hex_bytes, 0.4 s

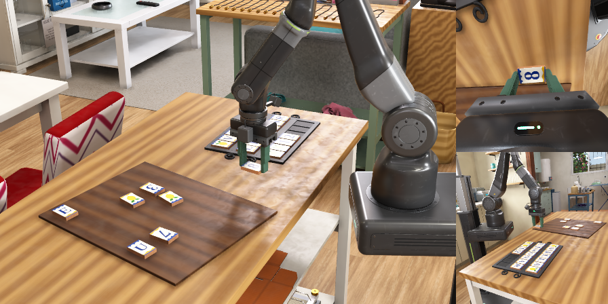R 47 766 1522, 0 100 -1, 80 -1 -60, 55. Camera 834, -1 43 90, 100 2 0

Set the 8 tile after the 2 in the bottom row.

C866E57F68187FC77F9F4
